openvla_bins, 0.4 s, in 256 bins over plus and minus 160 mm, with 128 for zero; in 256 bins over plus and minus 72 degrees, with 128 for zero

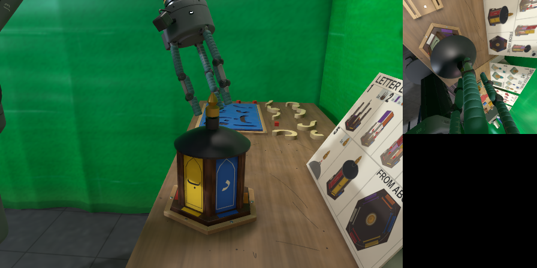R 25 -61 618, 32 95 -2, 93 -31 20, 58. Base. Camera 383, 0 -94 -34

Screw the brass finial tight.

127 130 131 149 82 147 115 128 128 128
